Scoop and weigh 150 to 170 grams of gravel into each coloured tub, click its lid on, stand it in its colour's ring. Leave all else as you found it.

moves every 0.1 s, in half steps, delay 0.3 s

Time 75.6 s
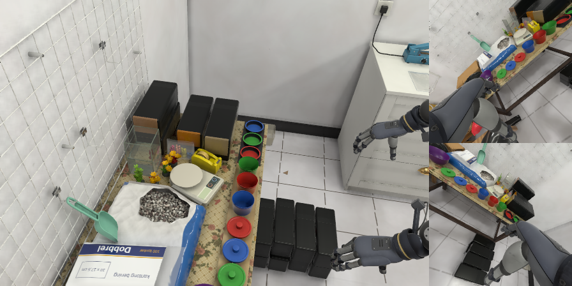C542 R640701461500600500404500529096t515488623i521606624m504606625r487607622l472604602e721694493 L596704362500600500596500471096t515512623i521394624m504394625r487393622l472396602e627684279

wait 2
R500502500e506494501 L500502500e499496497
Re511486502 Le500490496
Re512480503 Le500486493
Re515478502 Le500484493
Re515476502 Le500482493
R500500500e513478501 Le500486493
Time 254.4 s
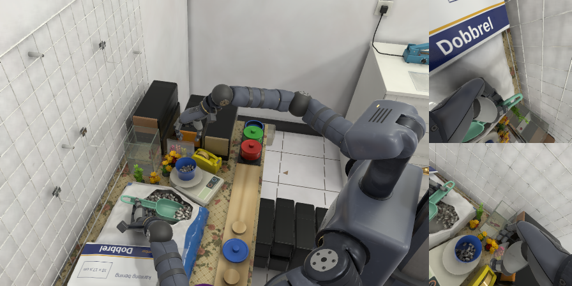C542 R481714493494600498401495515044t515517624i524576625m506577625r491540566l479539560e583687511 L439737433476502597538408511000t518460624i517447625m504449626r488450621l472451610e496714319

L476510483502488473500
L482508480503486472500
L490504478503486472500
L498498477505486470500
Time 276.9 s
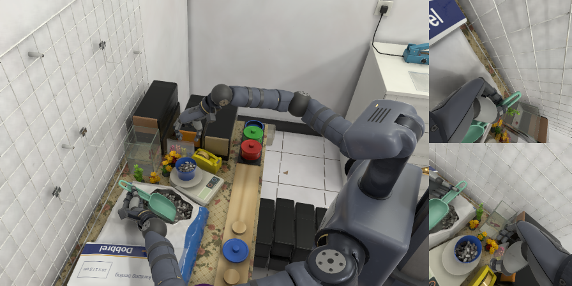C542 R481714493495600498401495515044t515517624i524576625m506577625r491540566l479539560e583687511 L437732442491496599570429504000t518460623i517446625m505448625r488451619l473449609e491701325

L525508490491492495500
L518506494496494495500
L511506497498496496500
L504504500498498492500
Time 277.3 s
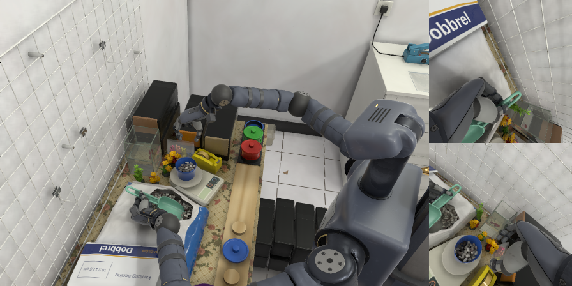C542 R481715493495600498401495515044t515517624i524576625m506577625r491540566l479539560e583688511 L443736440481506598564425517000t519460623i517446625m505448625r488451619l473449609e491702323

L497502501500500486500
L488500500500498481500
L480500497499494476500
L474498493499490476500
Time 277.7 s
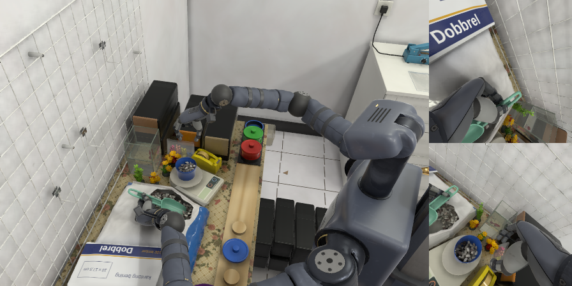C542 R481715493495600498401495515044t515517624i524576625m506577625r491540566l479539560e583688511 L445736439478510597560423521000t519460623i517446625m505448625r488451619l473449608e491702323

L471498489499488476500
L472500485499488478500
L473502483501488479500
L475502480503486476500t501472486r501504498
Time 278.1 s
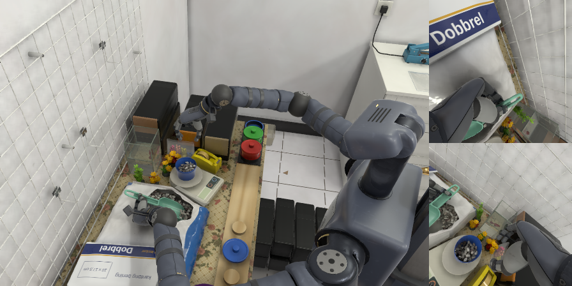C542 R481715493495600498401495515044t515517624i524576625m506577625r491540566l479539560e583688511 L441737438475514596544413524000t518460623i517447625m505448626r488449620l473449609e490697325

L478504479504486474500
L483502478506486475500
L489498477509484475500t501472486r500502499
L495494474510484473500
